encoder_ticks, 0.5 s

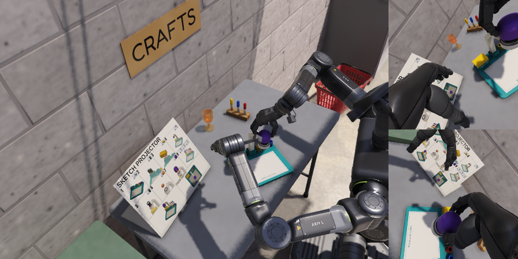R joints 119 31 -82 114 78 -84 69, 463 -30 243, 1 2 -100, 96 28 1, 43, tips 15 16 124, 23 75 125, 5 74 125, -10 43 56, -22 42 51. L joints 104 41 -68 89 94 -78 -1, 564 143 241, 0 0 -100, -64 77 0, 96, tips 15 12 123, 21 -106 124, 4 -106 125, -13 -107 122, -28 -104 102. Torso joints 188. Base. Camera 239 937 1277, 35 -62 -70, -91 -40 -10
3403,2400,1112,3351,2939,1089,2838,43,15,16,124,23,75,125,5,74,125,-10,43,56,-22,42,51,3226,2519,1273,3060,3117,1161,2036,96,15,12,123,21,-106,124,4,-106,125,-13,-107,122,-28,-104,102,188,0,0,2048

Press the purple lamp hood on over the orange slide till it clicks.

3378,2405,1098,3371,2907,1101,2856,28,18,55,113,21,53,120,5,55,119,-11,43,56,-21,41,51,3226,2519,1273,3060,3117,1161,2036,96,15,12,123,21,-106,124,4,-106,125,-13,-107,122,-28,-104,102,188,0,0,2048
